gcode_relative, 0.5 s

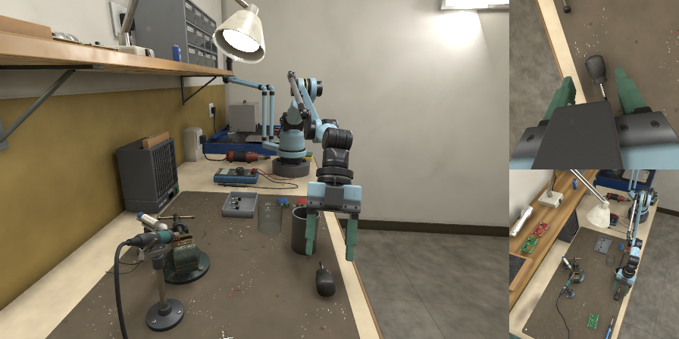R 419 499 67, 40 30 -86, 60 -80 0, 60. Camera 789 742 367, -59 -74 -32, -78 63 0

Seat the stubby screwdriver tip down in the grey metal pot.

G91 G1 X18.8 Y14.1 Z-39.4 A0.0 B0.0 C-0.8 S60.3
